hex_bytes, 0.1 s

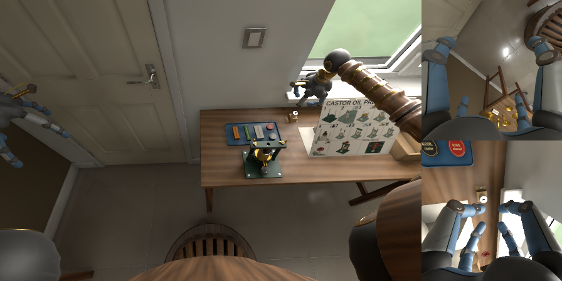R 481 680 685, 7 96 28, 68 -25 69, 47, tips 0 -34 179, 34 0 178, 0 33 178, -33 0 179. L -631 539 363, 0 100 0, 100 0 5, 195, tips 0 110 179, 110 0 179, 0 -110 179, -110 0 179. Base. Camera 854, 0 84 54, 100 0 0

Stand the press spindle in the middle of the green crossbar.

7F17DD8927ED8277EDC1D800800800800800800800800800800800800800800800800800800000800800800800800800800800800800800800800800800
